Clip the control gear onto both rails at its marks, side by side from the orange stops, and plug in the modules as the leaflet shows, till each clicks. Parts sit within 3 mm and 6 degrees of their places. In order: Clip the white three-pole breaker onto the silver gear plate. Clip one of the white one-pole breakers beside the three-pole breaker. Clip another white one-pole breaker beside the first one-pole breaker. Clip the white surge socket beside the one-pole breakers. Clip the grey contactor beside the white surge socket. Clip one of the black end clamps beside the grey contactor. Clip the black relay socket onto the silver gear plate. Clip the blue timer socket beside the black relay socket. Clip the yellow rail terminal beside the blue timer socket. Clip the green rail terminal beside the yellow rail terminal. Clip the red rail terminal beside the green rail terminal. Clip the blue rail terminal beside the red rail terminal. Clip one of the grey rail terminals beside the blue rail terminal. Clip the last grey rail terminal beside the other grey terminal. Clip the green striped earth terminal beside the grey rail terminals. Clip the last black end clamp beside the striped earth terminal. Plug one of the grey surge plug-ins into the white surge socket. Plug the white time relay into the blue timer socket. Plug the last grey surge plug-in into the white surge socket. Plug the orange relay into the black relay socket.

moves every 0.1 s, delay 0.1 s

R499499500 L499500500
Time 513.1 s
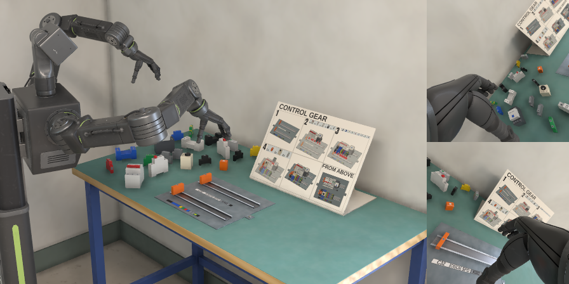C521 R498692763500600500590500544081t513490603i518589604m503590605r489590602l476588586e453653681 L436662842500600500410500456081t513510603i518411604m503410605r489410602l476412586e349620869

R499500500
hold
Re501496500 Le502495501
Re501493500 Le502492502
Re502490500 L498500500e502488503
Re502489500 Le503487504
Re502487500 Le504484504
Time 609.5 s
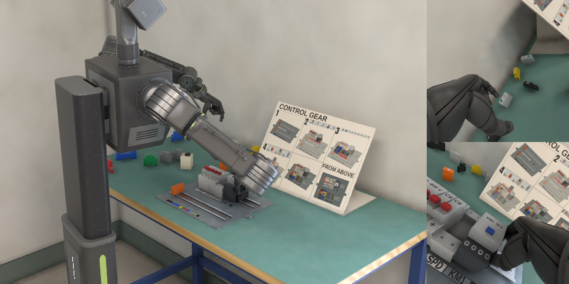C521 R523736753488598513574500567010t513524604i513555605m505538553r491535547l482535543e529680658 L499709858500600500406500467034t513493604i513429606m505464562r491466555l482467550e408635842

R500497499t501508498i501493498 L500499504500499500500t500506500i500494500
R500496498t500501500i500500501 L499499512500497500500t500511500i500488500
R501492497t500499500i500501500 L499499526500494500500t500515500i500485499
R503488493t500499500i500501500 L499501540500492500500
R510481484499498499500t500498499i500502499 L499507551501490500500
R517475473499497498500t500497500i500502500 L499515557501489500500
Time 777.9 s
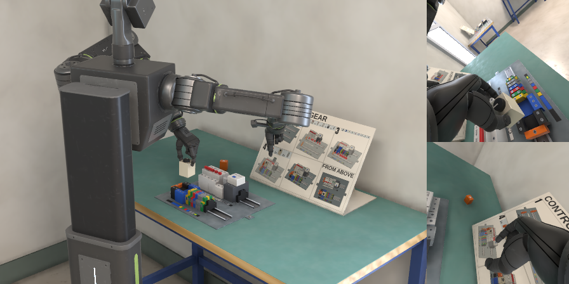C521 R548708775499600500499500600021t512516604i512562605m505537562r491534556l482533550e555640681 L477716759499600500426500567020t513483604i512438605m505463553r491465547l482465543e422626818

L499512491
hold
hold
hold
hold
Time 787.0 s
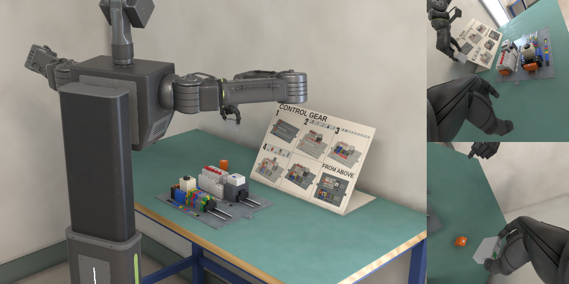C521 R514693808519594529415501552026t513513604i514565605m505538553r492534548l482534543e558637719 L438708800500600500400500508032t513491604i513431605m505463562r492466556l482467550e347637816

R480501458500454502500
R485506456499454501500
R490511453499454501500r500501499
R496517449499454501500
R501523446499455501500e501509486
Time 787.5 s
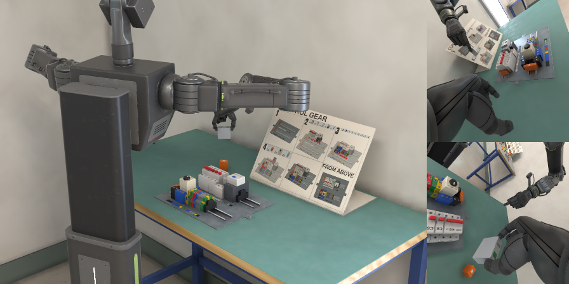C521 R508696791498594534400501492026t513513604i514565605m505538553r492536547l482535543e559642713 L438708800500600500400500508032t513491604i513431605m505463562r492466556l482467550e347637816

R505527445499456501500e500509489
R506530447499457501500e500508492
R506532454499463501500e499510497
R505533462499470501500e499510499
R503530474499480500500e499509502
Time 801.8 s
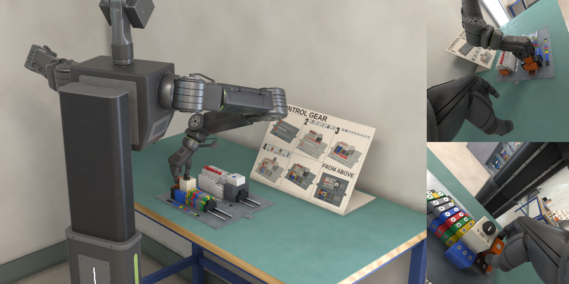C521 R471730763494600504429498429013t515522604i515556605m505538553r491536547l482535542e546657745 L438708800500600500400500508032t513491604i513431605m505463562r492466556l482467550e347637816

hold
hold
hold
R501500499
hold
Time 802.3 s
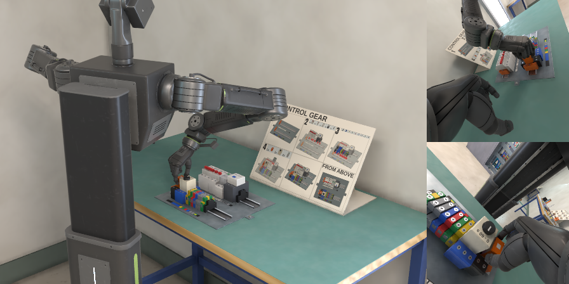C521 R471730763494600504429498429013t515522604i515556605m505538553r491536547l482535542e546657745 L438708800500600500400500508032t513491604i513431605m505463562r492466556l482467550e347637816

hold
Rt503524492
hold
hold
R500496499t503529488i503473488
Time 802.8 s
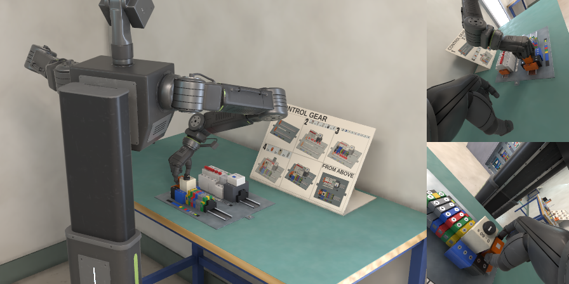C521 R471730763494600504429498429013t517522604i515556605m505538553r491536547l482535542e546657744 L438708800500600500400500508032t513491604i513431605m505463562r492466556l482467550e347637816

R500491499t503530487i503472487
R500484499
R500478499501499499500t500529488
R499475499t498529488
R499474499
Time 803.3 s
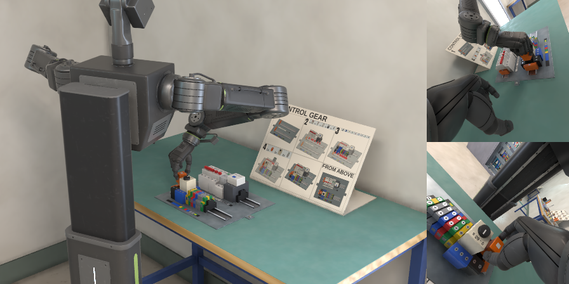C521 R471723763494600505430499429012t520523604i512556605m505538553r491536547l482535542e547654744 L438708800500600500400500508032t513491604i513431605m505463562r492466556l482467550e347637816

R500475499499501499500
R500478498498502498500
R501483498497503496500e500488504
R501489497496504495500t497529488i506472487e498490506
hold
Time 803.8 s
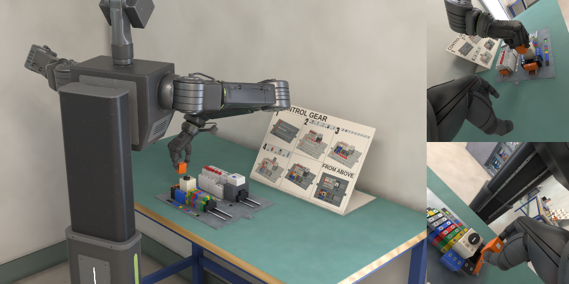C521 R471716762498600502428500431012t520523604i512556605m505538553r491536547l482535542e548649745 L438708800500600500400500508032t513491604i513431605m505463562r492466556l482467550e347637816

hold
hold
hold
R500500499499496499500
R499501499499492499500t497529488i506471487
R499503500499489499500
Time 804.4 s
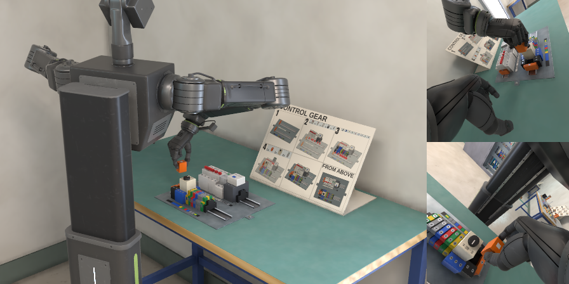C521 R472716762500600500429500430012t518523604i512556605m505538553r491536547l482535542e547649746 L438708800500600500400500508032t513491604i513431605m505463562r492466556l482467550e347637816

R499506500499488499500
R499511500
R500517499500495499500
R500523499
R500527498
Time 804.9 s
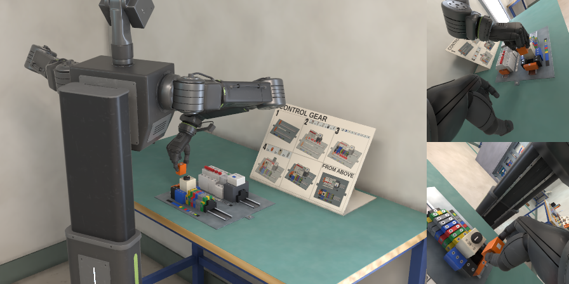C521 R471720763501600499437500423012t517523604i512556605m505538553r491536547l482535542e544652750 L438708800500600500400500508032t513491604i513431605m505463562r492466556l482467550e347637816

R500526499e495511503
R500522498
R500517499
R500514499
R500512499
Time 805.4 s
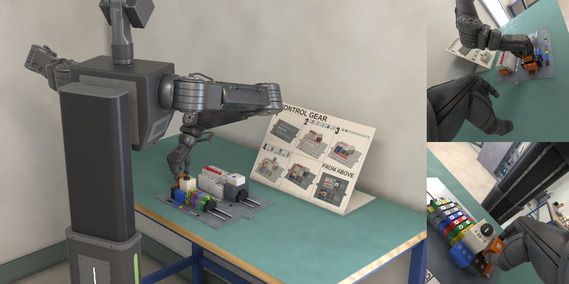C521 R471730762502600499437500422012t516523604i512556605m505538553r491536547l482535542e542656751 L438708800500600500400500508032t513491604i513431605m505463562r492466556l482467550e347637816

R500512499
R501515499
R501517499
R501516499
R501513499
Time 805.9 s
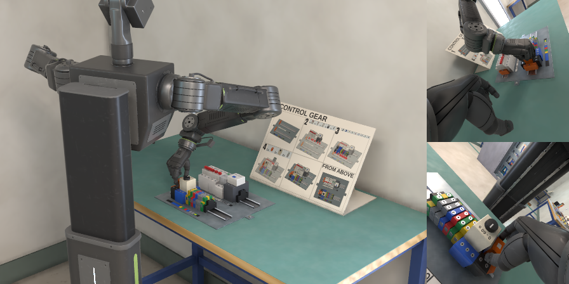C521 R471732762501600499437500422013t516522604i512556605m505538553r491536547l482535542e541658751 L438708799500600501400500508032t513491604i513431605m505463562r492466556l482467550e347637816

R502506500
R502498500
R502496500
hold
hold
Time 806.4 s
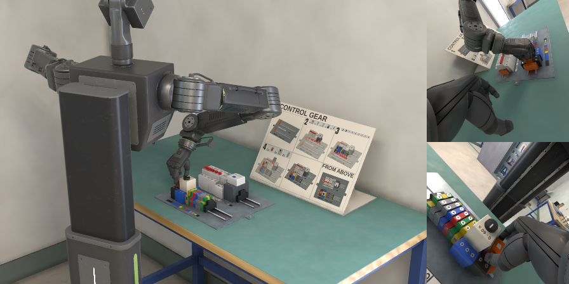C521 R471732762501600499437500422012t516523604i512557605m505538553r491536547l482535542e542658750 L438708800500600500400500508032t513491604i513431605m505463562r492466556l482467550e347637816

hold
hold
hold
R501500499
R500504499
R500511499
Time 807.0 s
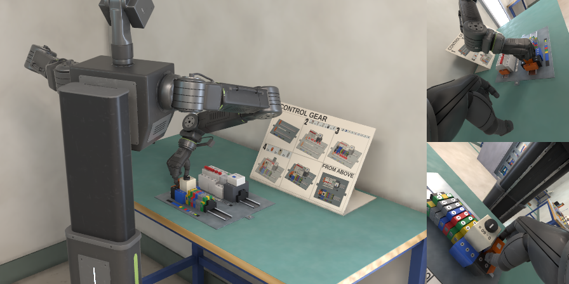C521 R471732762501600499437500422012t516523604i512557605m505538553r491536547l482535542e542658750 L438708800500600500400500508032t513491604i513431605m505463562r492466556l482467550e347637816

R501517499
R501518499
R502517500
R502508500e499500502
R501500501
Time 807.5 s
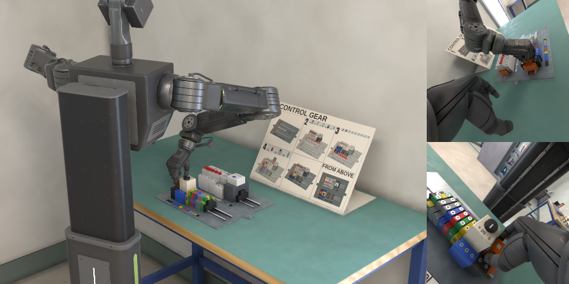C521 R471732762502600499437500422013t516522604i512555604m505538553r491536547l482535542e541658750 L438708799500600501400500508032t513491604i513431605m505463562r492466556l482467550e347637816

hold
hold
hold
R500501499
hold
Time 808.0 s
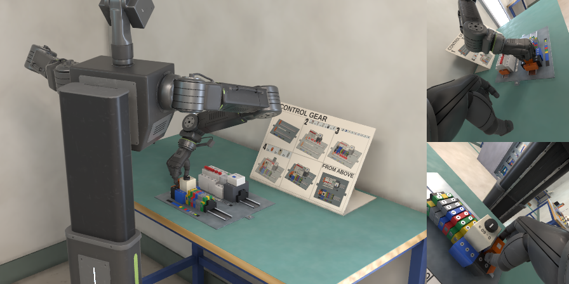C521 R471732762502600499437500422012t516523604i512556605m505538553r491536547l482535542e541657751 L438708800500600500400500508032t513491604i513431605m505463562r492466556l482467550e347637816

R500498499
R500494499
R501487500
R501480500
R501473499
R501473499
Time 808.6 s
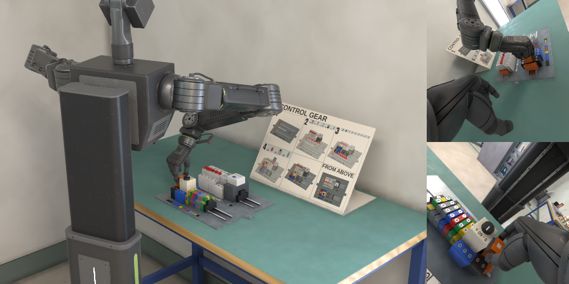C521 R471727763502600499437501422012t516523604i512557605m505538553r491536547l482535542e542655750 L438708800500600500400500508032t513491604i513431605m505463562r492466556l482467550e347637816

R500474499
R500475499
R500478498500503501500 L500500499
R501483498501508501500
R501488498501511502500
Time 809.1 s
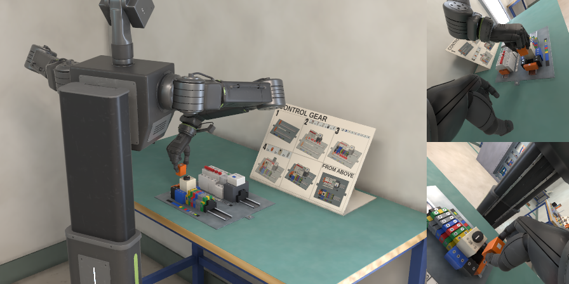C521 R471717763501600500434501425012t516523604i512557605m505538553r491536547l482535542e545650749 L438708800500600500400500508032t513491604i513431605m505463562r492466556l482467550e347637816

R501493498501512501500
R500497498501509501500
R500499499
hold
hold
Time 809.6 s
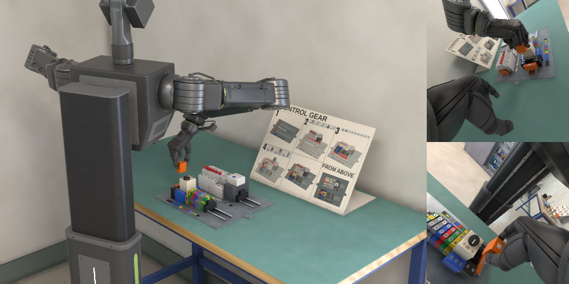C521 R472716762500600501427501432012t516523604i512557605m505538553r491536547l482535542e547649745 L438708800500600500400500508032t513491604i513431605m505463562r492466556l482467550e347637816

R499500499498498499500
R499501499496496498500
R499504499496495497500
R499508499497496497500
R500514499498497498500
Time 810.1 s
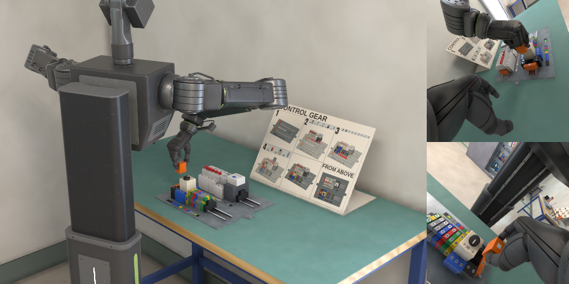C521 R471717762502600497430500429012t516523604i512557605m505538553r491536547l482535542e545650748 L438708800500600500400500508032t513491604i513431605m505463562r492466556l482467550e347637816

R500519499t502528488
R500523499
R500526498
R500524498
R500520498e496508502
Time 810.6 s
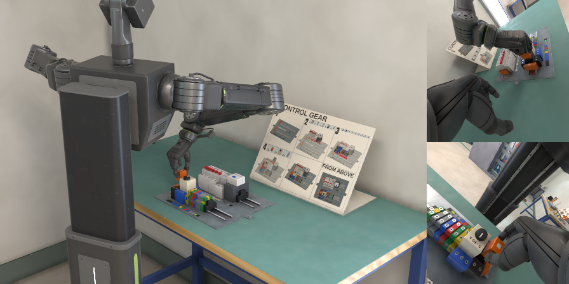C521 R471726762503600496431499428012t517523604i512557605m505538553r491536547l482535542e543656749 L438708800500600500400500508032t513491604i513431605m505463562r492466556l482467550e347637816

R500515499
R500513499
R500512499
R500512499
R501516499
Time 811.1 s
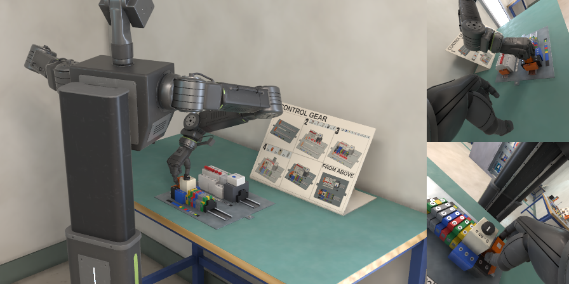C521 R471732762503600496431499428012t517523604i512556605m505538553r491536547l482535542e542658750 L438708800500600500400500508032t513491604i513431605m505463562r492466556l482467550e347637816

R501520499
R501519499
R501517499t499529488i505472488
R502508500
R501500501
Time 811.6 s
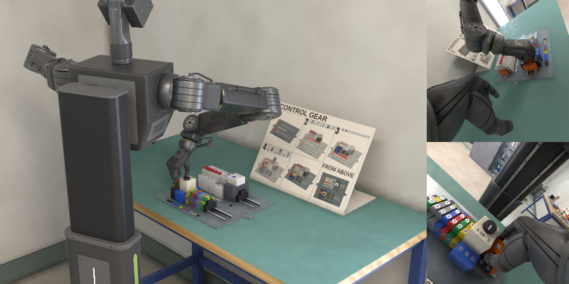C521 R471732762503600496431500428013t518521604i513555604m505538553r491536547l482535542e542658750 L438708799500600501400500508032t513491604i513431605m505463562r492466556l482467550e347637816

hold
R501501500
hold
hold
R500499499
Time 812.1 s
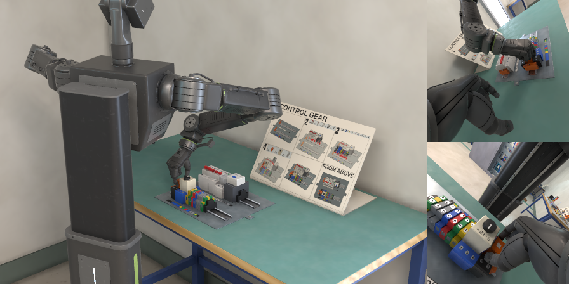C521 R471732762503600496431499428012t518523604i513556605m505538553r491536547l482535542e542659749 L438708800500600500400500508032t513491604i513431605m505463562r492466556l482467550e347637816

hold
hold
hold
R500500499500500500500t499522492i503477491
Rt500508498i501492498
R501501499t500499500i501501500
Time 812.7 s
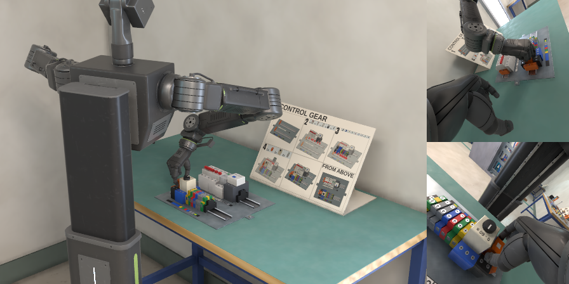C521 R471732762503600496431499428013t517522604i512557605m505538553r491536547l482535542e542659749 L438708800500600500400500508032t513491604i513431605m505463562r492466556l482467550e347637816

Rt500499500i501501500
Rt500498500i501501500
Rt500498500i500502500
Rt499494500i500505500m500500501r500499501l500499501
Rt497495500i500506500m500499505r500498503
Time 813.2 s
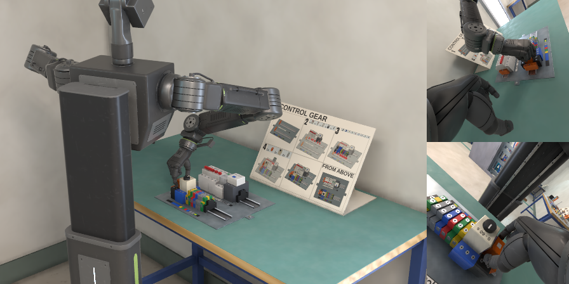C521 R471732762503600496431499428018t517519604i513560605m505538553r491536547l482535543e542659749 L438708800500600500400500508032t513491604i513431605m505463562r492466556l482467550e347637816

R500501499t496495500i500507500m500499506r500499505l501498504
Rt496497500m500499506r500499504l500499503
Rt496497501i500504501m500500504l501499505
R500500499t497499501i500501501m500500503r500500504l500499504
R500499499t499505500i500496500 L500500499
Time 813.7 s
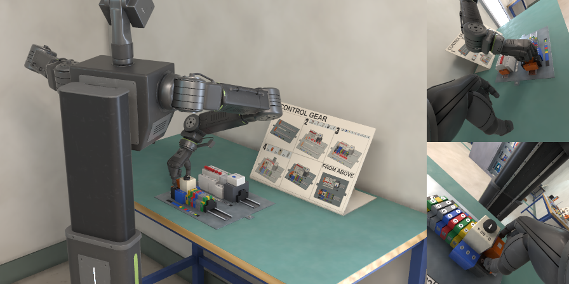C521 R471732762503600496431499428023t513515605i513565606m505536562r492534554l482533549e542659749 L438708800500600500400500508032t513491604i513431605m505463562r492466556l482467550e347637816

R500498499502502501500t500511498i501490498m500500499r500501500l500500499
R500497498503503502500t500513498i501487498m500500497r500500498l501501498
R500496497504505502500t499496500i499503500m500500501r500500501l501500501
R501495497503505502500t499492501i499505501l500500501
R500496497502504502500t499492501i499506501l500500502
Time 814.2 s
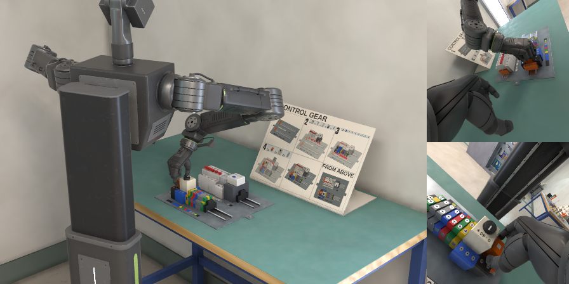C521 R471731762501600499427500432021t512516604i513563605m505536562r492534555l482533549e544658747 L438708800500600500400500508032t513491604i513431605m505463562r492466556l482467550e347637816

Rt500496500i500502500
R500499499t501500500
Rt500501500
Rt500501500
hold
Rt500506500i500495500
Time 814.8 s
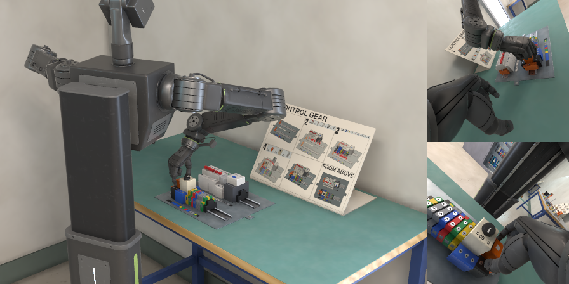C521 R471731762500600500426500433023t513515604i513564605m505536562r492534555l482533550e545658745 L438708800500600500400500508032t513491604i513431605m505463562r492466556l482467550e347637816

Rt500511500i500489500
Rt500511500i500489500
Rt501506499i501494499m500500499l500500499
Rt501515495i502486495m500500498r500500498l500500498
Rt503524491i504477491m500500497
Rt503525490i504476490m500500497r500500498l501500498
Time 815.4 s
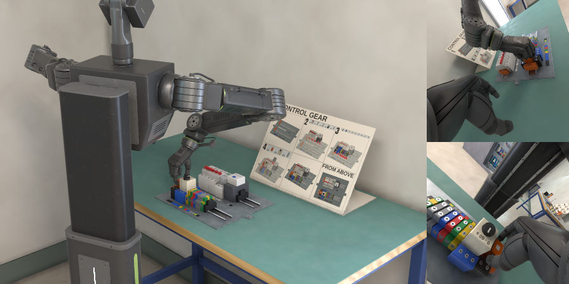C521 R471731762500600500426500433012t513522604i514557605m506536560r492534554l482533548e545658746 L438708800500600500400500508032t513491604i513431605m505463562r492466556l482467550e347637816

Rt503526490i504474490m500500497r500500498l501501498
R500499498m500500497r500500498
Rr500500498l500500498
Rm500500497r500500498l500500498
R500502499
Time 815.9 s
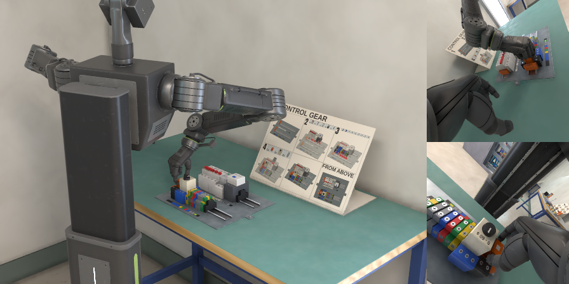C521 R472731762500600500426500433012t513522604i512557605m506536556r492534551l482534546e545658745 L438708800500600500400500508032t513491604i513431605m505463562r492466556l482467550e347637816

R500505499t503526490m500500498r500500498l500500498
R500509499
R500511499m500501498r500501498l500501498
hold
R500504499
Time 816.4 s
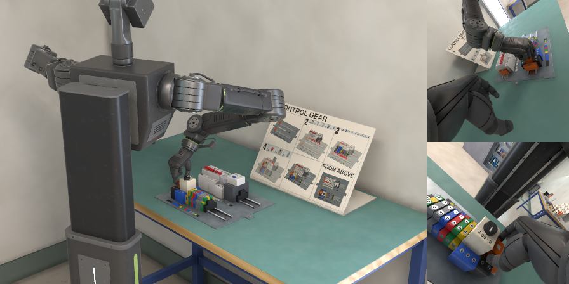C521 R471732762500600500426500433012t513522604i512557605m506537553r492535548l482534543e545659745 L438708800500600501400500508032t513491604i513431605m505463562r492466556l482467550e347637816

R500496499
R500493499r500501499
hold
hold
hold
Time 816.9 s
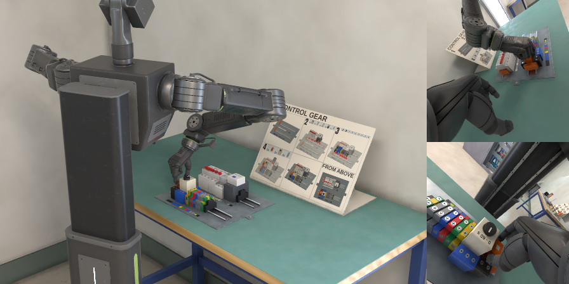C521 R472731762500600500426500433013t513522604i512557605m506537553r492536547l482535543e545658745 L438708800500600500400500508032t513491604i513431605m505463562r492466556l482467550e347637816

Rt502520493i504480493
Rt500507498i501493498
Rt500499500i499500500
R500496499t500499500i499501500
R500491499t500499500i500502500
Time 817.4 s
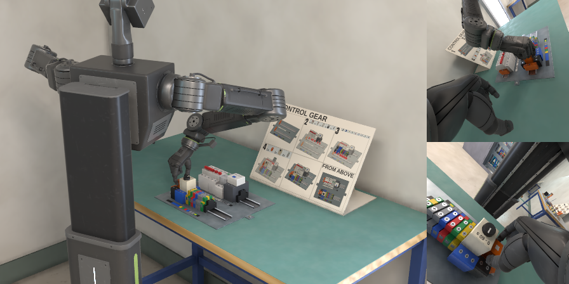C521 R471730762500600500426500433016t513520604i512559605m506537553r492536547l482535543e545658745 L438708800500600500400500508032t513491604i513431605m505463562r492466556l482467550e347637816

R500483499t500498500i500502500
R501468499t500494500i500505500m500500501r500499501l500500501e507480499
R504453500t500489500i500510500m500499505r500499504l501498502
R513443501t500486500i500514500m500500505r500499503l500499504
R525441503t500484500i500517500m500500505r500499506l500499503
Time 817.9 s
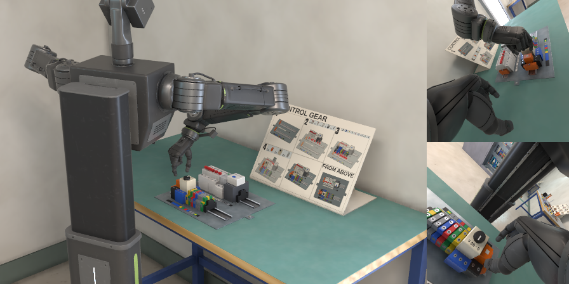C521 R473717762500600500426500433031t513510605i512570606m506537557r492535550l482533545e548650744 L438708800500600500400500508032t513491604i513431605m505463562r492466556l482467550e347637816

R543450506t500483500i500517499m500500505e519461472
R558464508i501510499l500500503e519456468
R566478509r500500502e514456469
R565489509e510465473
R552495508e506475481
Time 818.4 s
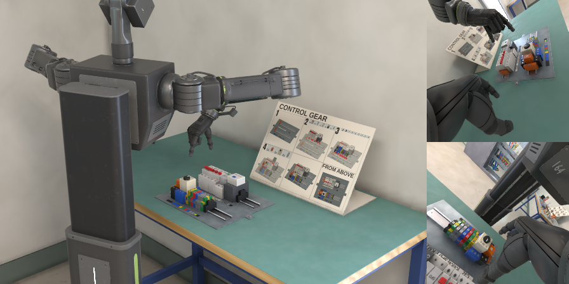C521 R494703766500600500426500433056t513493604i513585605m506537562r492534555l482533549e555634731 L438708800500600500400500508032t513491604i513431605m505463562r492466556l482467550e347637816

R537498506m500500501l501500501e504485487
R521499503
R510500501
hold
hold
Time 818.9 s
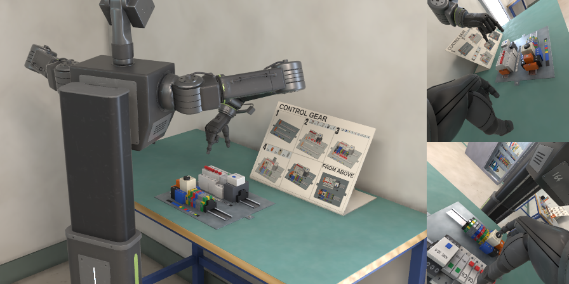C521 R504703767500600500426500433056t513493604i513585605m506537563r492534556l483533550e556631728 L438708800500600500400500508032t513491604i513431605m505463562r492466556l482467550e347637816

hold
hold
hold
hold
hold
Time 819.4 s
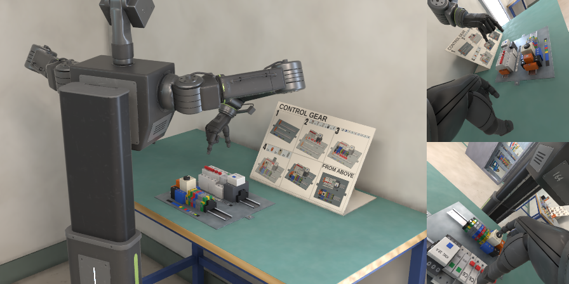C521 R504703767500600500426500433056t513493604i513585605m506537563r492534556l483533550e556631728 L438708800500600500400500508032t513491604i513431605m505463562r492466556l482467550e347637816

hold
hold
